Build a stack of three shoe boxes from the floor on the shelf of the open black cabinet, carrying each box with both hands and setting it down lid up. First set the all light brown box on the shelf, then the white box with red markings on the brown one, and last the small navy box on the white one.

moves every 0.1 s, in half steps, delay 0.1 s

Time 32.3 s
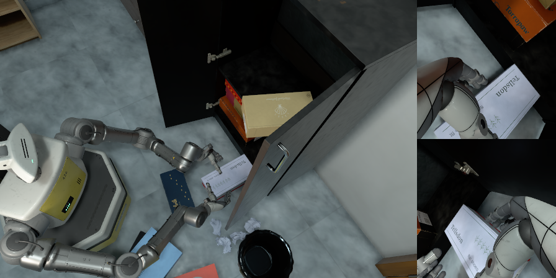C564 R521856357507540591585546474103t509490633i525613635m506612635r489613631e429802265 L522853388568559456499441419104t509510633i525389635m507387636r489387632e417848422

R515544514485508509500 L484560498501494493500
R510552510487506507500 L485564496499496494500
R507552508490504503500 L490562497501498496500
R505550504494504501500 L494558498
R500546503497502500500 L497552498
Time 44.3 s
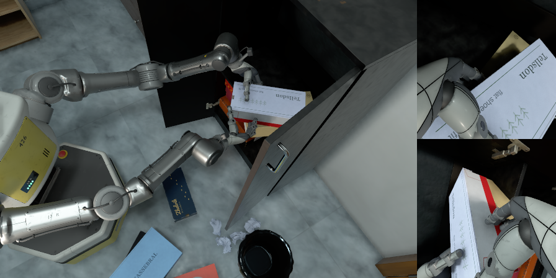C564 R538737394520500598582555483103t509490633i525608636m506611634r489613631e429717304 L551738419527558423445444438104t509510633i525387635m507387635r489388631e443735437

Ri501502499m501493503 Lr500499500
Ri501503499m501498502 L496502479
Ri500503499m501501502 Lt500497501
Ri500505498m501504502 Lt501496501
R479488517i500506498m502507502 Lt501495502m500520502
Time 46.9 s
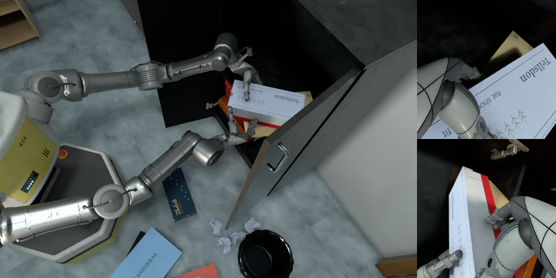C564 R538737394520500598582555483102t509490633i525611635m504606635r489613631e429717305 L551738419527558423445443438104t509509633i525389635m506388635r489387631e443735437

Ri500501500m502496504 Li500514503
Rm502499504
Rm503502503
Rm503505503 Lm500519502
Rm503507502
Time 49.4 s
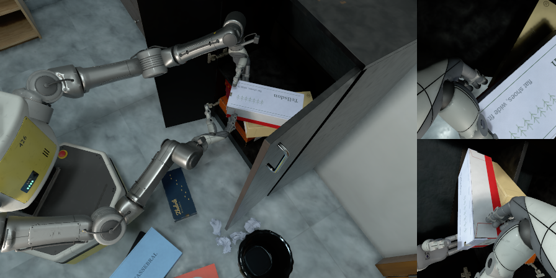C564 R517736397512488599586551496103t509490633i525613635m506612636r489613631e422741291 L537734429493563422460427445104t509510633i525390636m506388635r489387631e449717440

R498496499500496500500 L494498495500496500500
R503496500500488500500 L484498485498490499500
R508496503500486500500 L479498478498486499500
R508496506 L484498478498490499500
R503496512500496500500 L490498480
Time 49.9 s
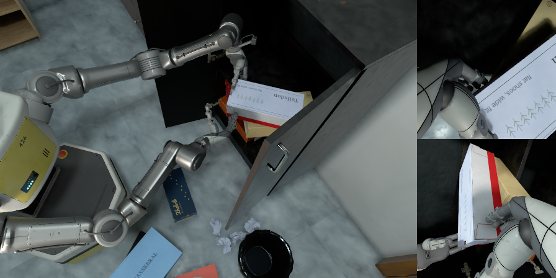C564 R518736398505487599586551502103t509490633i525613635m506611635r489613631e426733289 L535734427499563422464427442104t509510633i525388635m506387635r489387631e446723441

R499494517m501502500 L493498479
R499494517498498499500m501504500 L496500482496502502500m500504501
R502494514498500499500m501506500 L501500483491500498500i499505502m500506502r500502501
R507492511496502499500m501507501 L505502481488496496500i499506502m500508502
R514492508494502501500m501507501 L508502481485494493500i499508503m500509502
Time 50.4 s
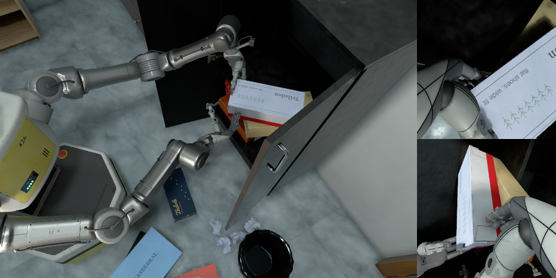C564 R521736398507491599586552499103t509490633i525613635m506610634r489613631e427731291 L535733425502562422464427442104t509510633i525382633m507382634r489385631e445725441

R519490505492502501500 L512502479482494491500i499509503m500510502r500503501
R525492504490504503500m500505501 L514502475479494488500i499511504m500511503r500503501
R525494504489504501500 L514502475479494488500i499512504m500512503
R525496504489504501500m498502502 L514502475480494487500i499513504m500513503
R524496506489504501500m498499502 L515500474480494487500i499513504
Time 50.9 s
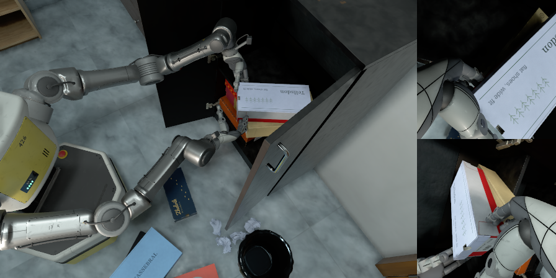C564 R529736395514503599584552486103t509490633i525613635m508618634r489613631e430722296 L539733423514552416461425447104t509510633i525383633m506384635r489388632e444731440

R522494504490504500500m497496502 L512500474481494485500i499513504m501512502r500499500
R516494505492502501500m497493503 L511498476483496487500i500512504m501512502
R509496507494500501500i499498501m497491503 L510500477486498489500
R503496510497498500500m498489503 L506498479489498491500i500510503
R494498511i500496501m498488502 L503498482m501509501
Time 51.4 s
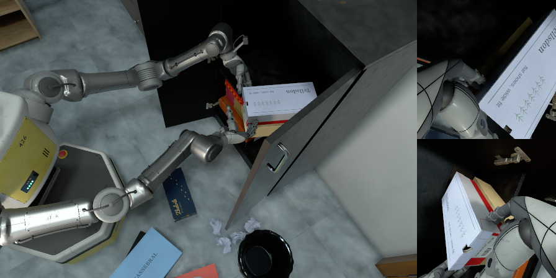C564 R538735393521513597583550475103t509490633i525615634m507620635r488613631e430714304 L542733420525542413457424451104t509510633i525390636m506389636r489387632e441737438

R486498515502496501500i500496501m498487502
Rm498486502 Li500507502
R482496514i500497501m498486502 Li500506502m501507501
R484496511m499486501 L500498487m502507501
R492496504503496500500m499486501 L499498492498502499500i500505502
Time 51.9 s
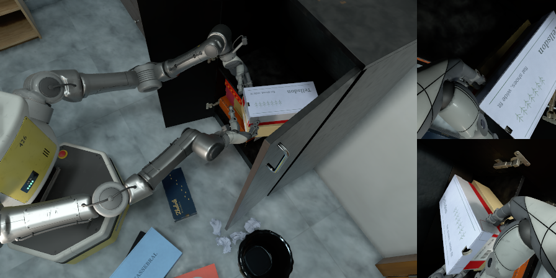C564 R539736393523515596582550473103t509490633i524611635m506616635r489613631e430713305 L543733420526541413457424451104t509510633i525390636m506389636r489387632e441738438

R496498495501498498500m500487501 L497498500500500500500
R495496484i501501500m500489501 L495498514i500504501m501505500
R490496474502498501500i501503499 L491498521i500502500m500502500
R480492474i500504499m501501501 L481494518497502498500i500498499m499496499
R464488477m501508500 L467496507498498496500i500494498m499493499
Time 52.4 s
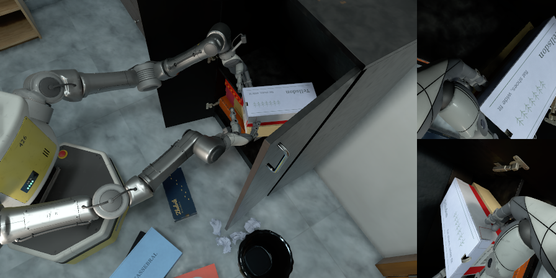C564 R539735390523515596582550473100t509490633i525610636m505602636r489613631e431716299 L541733423527541413457424451099t509510633i525395637m508395636r489387632e440738440

R447484477m501510499 L447502497499492492500
R431482475503496500500 L430516486498486486500i500496499m499496500
R418484472 L418534479498480480500i500498500
R412492467501496498500 L411548471496478479500m500499500
R414506461500496500500 L411558461496480482500
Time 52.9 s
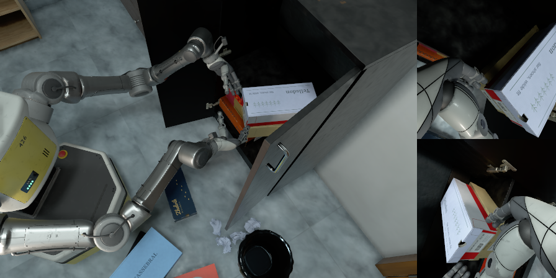C564 R524732383522514596582550474103t509490633i525612635m506612635r489613631e428730278 L526738421542536417455429446104t509510633i525387635m506387635r489387632e421760440

R419526458 L416562452498486486500
R429548455499496502500 L424568444502494494500
R438564452495496504500 L432568437504500501500
R447578451494496505500 L440570433508506506500
R452586450494496505500 L443570436508510509500
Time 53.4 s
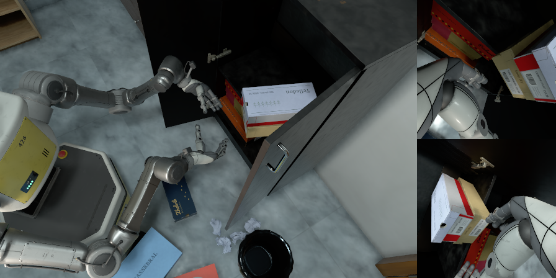C564 R505742371520517596582551474103t509490633i525612635m506612635r489613631e419746262 L506755408551534421455433441104t509510633i525388635m507387635r489387632e399779430

R455592450492498507500 L447572441508512509500
R455592450492500507500 L445574447505512506500
R458592453491500508500 L443576456504510505500
R457592454491500508500 L441580465502510504500
R459594455490500510500 L441584472499508502500
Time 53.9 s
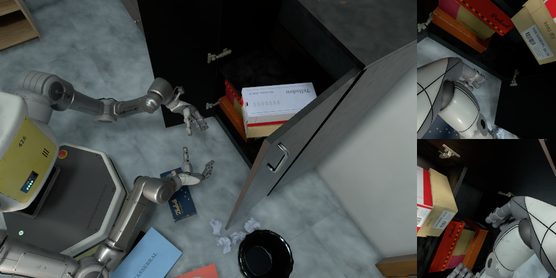C564 R494767359519525595579554470103t509490633i525612635m506612635r489613631e406758252 L491775394542542419454433442104t509510633i525388635m507387635r489387632e381786424

R459594455488500509500 L440586476496508499500
R459594455487502510500 L438590485494506498500
R459594458487502510500 L437592489492504497500
R462594458487502510500 L436592494492502497500
R463594459489502511500 L436590494494502495500
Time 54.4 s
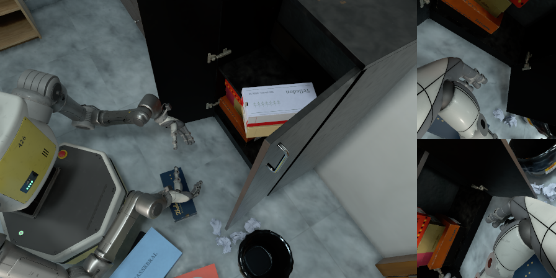C564 R484790348517535592574557464103t509490633i525612635m506612635r489613631e396765247 L477796390538538416450432447104t509510633i525388635m507387635r489387632e360789419

R463596459487502513500 L434592494492502494500
R467596461486502512500 L434590494491500495500
R469598461486502512500 L435590495490498497500
R471596462486502512500 L436586494490498497500
R473592464486502512500 L439582493491498495500
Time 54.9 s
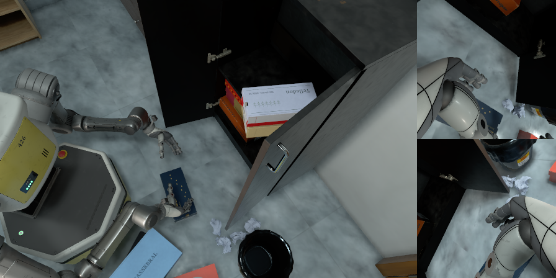C564 R474819337514548586566560455103t509490633i525612635m506612635r489613631e385772244 L459822388539529412446430453104t509510633i525388635m507387635r489387632e335786413

R476586466486502512500 L442576493492496497500
R480578470487502513500 L446568494493496499500
R482572474489502511500 L451562495493496499500
R484562478490500510500 L460552497494496498500
R489548481492500507500 L468540498496498499500
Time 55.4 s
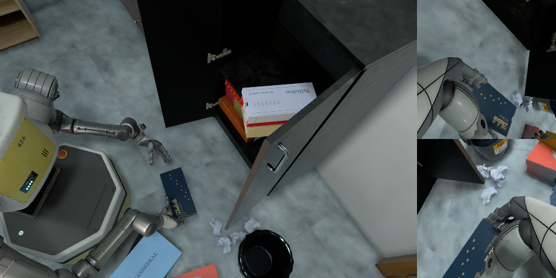C564 R468841329510559580559562448103t509490633i525612635m506612635r489613631e382775247 L445841387542521412446428457104t509510633i525388635m507387635r489387632e325783412

R496522489 L483520499
L494506501500500500500
R500498500 L500498500
hold
R502506501499500502500 L498504499500498500500
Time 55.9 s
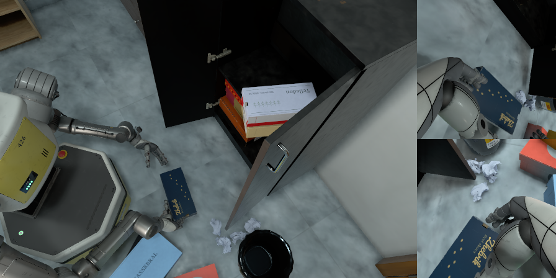C564 R467846327508561579558562446103t509490633i525612635m506612635r489613631e381776247 L442845387543519412446427458104t509510633i525388635m507387635r489387632e324783413

R506524502498500503500 L498524499500496497500
R510544503496500505500 L497548498501494493500
R512562504494502505500 L497566498501492493500
R511570506492502507500 L500572497502492494500
R509570505494502505500 L501572498501492496500
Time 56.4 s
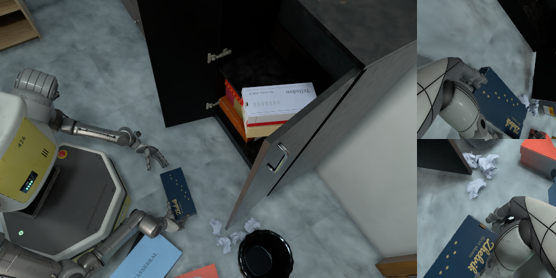C564 R469856328506564577555562444103t509490633i525612635m506612635r489613631e384776253 L442855386548517414445430455104t509510633i525388635m507387635r489387632e327783413

R506564502 L498568499
R503558500 L497562500503498500500
R500552500 L499556502
R498544499 L499550502
R498538499497500500500 L500542500
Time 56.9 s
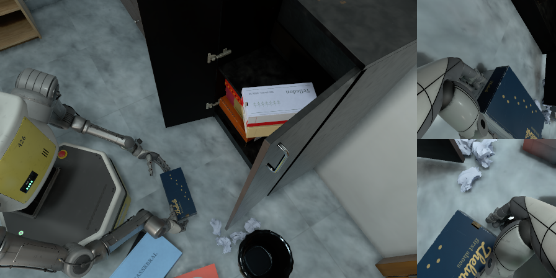C564 R470873328505565576554562443103t509490633i525612635m506612635r489613631e387778268 L442872386551517416445431453104t509510633i525388635m507387635r489387632e337786419

R500532500 L498536499
R500522503 L500526497
R497510508 L505512491
R493502515 L507502485
R490498523 L507500478
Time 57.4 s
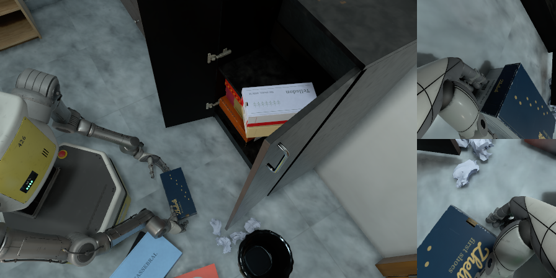C564 R470879329505566575554562443103t509490633i525612635m506612635r489613631e388777277 L443879385550517415445431453104t509510633i525388635m507387635r489387632e344788415

R490498525 L510498475
R491498521 L510498475
R492498519 L508498481
R492498517 L508498481
R492496517m500496501 L506494482m499503501
